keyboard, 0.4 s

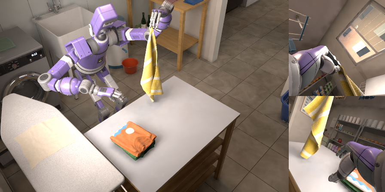R -206 1129 1231, 58 82 2, 78 -55 -30, 73, tips 15 3 124, 21 91 126, 4 90 125, -12 91 122. L 20 699 1365, -31 57 -76, 22 82 52, 0, tips 16 -44 124, 22 -52 126, 5 -43 122, -13 -47 122. Base. Camera 2102, -2 67 74, 100 3 0

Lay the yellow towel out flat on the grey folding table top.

R> d21 r4 s13 i10 q1 j5
